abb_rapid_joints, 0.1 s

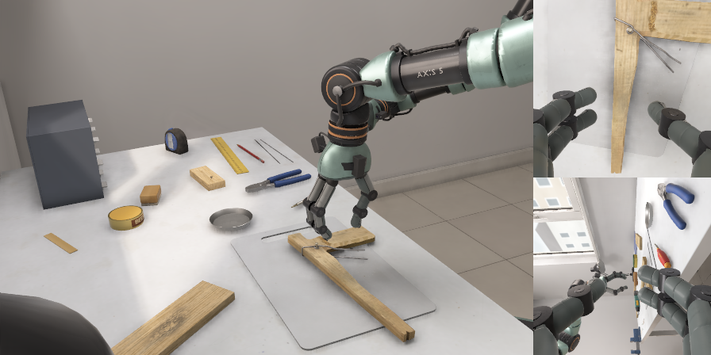R joints 18 -1 51 94 -79 68, 528 -1 868, 21 98 0, 0 0 -100, 30, tips 0 -24 145, 12 23 147, -12 23 147. L joints -18 70 100 66 -71 61, 390 517 872, 8 0 -100, -62 -79 -5, 48, tips 0 33 146, 12 -32 147, -12 -32 147. Torso joints 760. Camera 149 1296 1302, 39 -83 -39, -91 -41 -6
T_ROB_R: MoveAbsJ [17.6,-0.7,51.0,93.9,-78.6,68.0], vmax, fine, tool0;
T_ROB_R: g_MoveTo 29.9;
T_ROB_R: Set_thumb [0.0,-24.3,145.2];
T_ROB_R: Set_index [11.5,22.7,146.7];
T_ROB_R: Set_middle [-11.5,22.7,146.7];
T_ROB_L: MoveAbsJ [-17.8,69.9,99.8,66.4,-71.1,61.5], vmax, fine, tool0;
T_ROB_L: g_MoveTo 47.9;
T_ROB_L: Set_thumb [0.0,33.2,145.8];
T_ROB_L: Set_index [11.5,-31.8,146.5];
T_ROB_L: Set_middle [-11.5,-31.8,146.5];
Set_torso [759.9];

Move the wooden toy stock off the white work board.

T_ROB_R: MoveAbsJ [16.6,-0.7,54.0,93.4,-78.4,70.0], vmax, fine, tool0;
T_ROB_R: g_MoveTo 30.1;
T_ROB_R: Set_thumb [0.0,-24.4,145.2];
T_ROB_R: Set_index [11.5,22.5,146.3];
T_ROB_R: Set_middle [-11.5,22.5,146.3];
T_ROB_L: MoveAbsJ [-19.3,73.1,100.7,68.8,-69.4,62.7], vmax, fine, tool0;
T_ROB_L: g_MoveTo 47.8;
T_ROB_L: Set_thumb [0.0,32.9,145.9];
T_ROB_L: Set_index [11.5,-32.3,146.8];
T_ROB_L: Set_middle [-11.5,-32.3,146.8];
Set_torso [735.1];
